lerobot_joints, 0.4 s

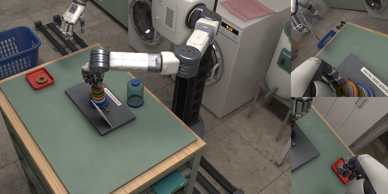R joints 101 46 -82 111 -104 76 -132, 548 -124 1115, 0 0 -100, 94 34 0, 66, tips 15 6 124, 21 87 125, 4 88 126, -12 88 122, -28 90 109. L joints 97 35 -90 66 128 -83 -72, 606 158 1058, 1 0 -100, 21 98 0, 20, tips 16 -30 124, 21 -65 126, 4 -65 126, -12 -57 122, -28 -60 109. Torso joints 689. Base. Camera 1100 1123 2024, -44 -57 -70, -81 59 3
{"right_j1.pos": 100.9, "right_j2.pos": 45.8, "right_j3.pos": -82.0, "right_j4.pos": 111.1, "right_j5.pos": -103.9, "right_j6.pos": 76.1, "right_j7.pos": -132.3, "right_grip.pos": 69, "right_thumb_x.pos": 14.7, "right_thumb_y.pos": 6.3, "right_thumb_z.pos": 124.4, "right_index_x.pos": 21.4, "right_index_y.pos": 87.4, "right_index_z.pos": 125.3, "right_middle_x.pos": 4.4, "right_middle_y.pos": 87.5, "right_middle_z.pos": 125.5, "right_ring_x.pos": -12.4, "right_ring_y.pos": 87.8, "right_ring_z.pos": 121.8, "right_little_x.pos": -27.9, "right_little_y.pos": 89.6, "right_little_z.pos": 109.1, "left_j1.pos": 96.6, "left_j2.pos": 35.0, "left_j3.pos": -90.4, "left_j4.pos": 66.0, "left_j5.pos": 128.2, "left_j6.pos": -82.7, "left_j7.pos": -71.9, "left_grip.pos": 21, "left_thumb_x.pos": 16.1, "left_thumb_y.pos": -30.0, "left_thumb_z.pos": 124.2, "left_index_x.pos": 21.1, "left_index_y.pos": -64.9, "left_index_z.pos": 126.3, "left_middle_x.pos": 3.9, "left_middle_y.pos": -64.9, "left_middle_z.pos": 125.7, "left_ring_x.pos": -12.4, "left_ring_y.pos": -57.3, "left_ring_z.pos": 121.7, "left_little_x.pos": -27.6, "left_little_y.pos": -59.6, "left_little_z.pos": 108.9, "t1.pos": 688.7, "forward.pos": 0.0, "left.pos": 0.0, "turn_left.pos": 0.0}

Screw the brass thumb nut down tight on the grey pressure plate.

{"right_j1.pos": 101.1, "right_j2.pos": 45.7, "right_j3.pos": -81.9, "right_j4.pos": 110.9, "right_j5.pos": -103.7, "right_j6.pos": 76.2, "right_j7.pos": -132.3, "right_grip.pos": 69, "right_thumb_x.pos": 14.8, "right_thumb_y.pos": 6.1, "right_thumb_z.pos": 124.4, "right_index_x.pos": 21.3, "right_index_y.pos": 87.8, "right_index_z.pos": 125.3, "right_middle_x.pos": 4.4, "right_middle_y.pos": 87.6, "right_middle_z.pos": 125.5, "right_ring_x.pos": -12.4, "right_ring_y.pos": 87.4, "right_ring_z.pos": 121.8, "right_little_x.pos": -27.2, "right_little_y.pos": 89.2, "right_little_z.pos": 108.7, "left_j1.pos": 96.2, "left_j2.pos": 24.1, "left_j3.pos": -90.0, "left_j4.pos": 49.0, "left_j5.pos": 129.2, "left_j6.pos": -103.2, "left_j7.pos": -98.6, "left_grip.pos": 5, "left_thumb_x.pos": 15.1, "left_thumb_y.pos": -43.0, "left_thumb_z.pos": 120.2, "left_index_x.pos": 20.5, "left_index_y.pos": -52.8, "left_index_z.pos": 123.0, "left_middle_x.pos": 4.4, "left_middle_y.pos": -59.9, "left_middle_z.pos": 123.9, "left_ring_x.pos": -12.4, "left_ring_y.pos": -57.3, "left_ring_z.pos": 121.7, "left_little_x.pos": -27.6, "left_little_y.pos": -59.6, "left_little_z.pos": 108.9, "t1.pos": 686.8, "forward.pos": 0.0, "left.pos": 0.1, "turn_left.pos": 0.0}
